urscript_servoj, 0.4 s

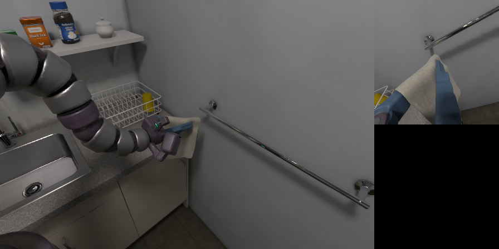R joints -23 12 -10 36 -154 23 36, 681 146 1117, 96 6 -26, -3 -95 -32, 2. Torso joints 281. Camera 280 -316 1594, 52 60 -61, 76 -65 0
servoj([-0.3933, 0.2110, -0.1756, 0.6299, -2.6932, 0.4028, 0.6232])
rq_move(251)
set_torso([0.281])

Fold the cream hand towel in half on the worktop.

servoj([-0.2228, 0.2708, -0.3673, 0.6382, -2.8817, 0.4848, 0.8919])
rq_move(255)
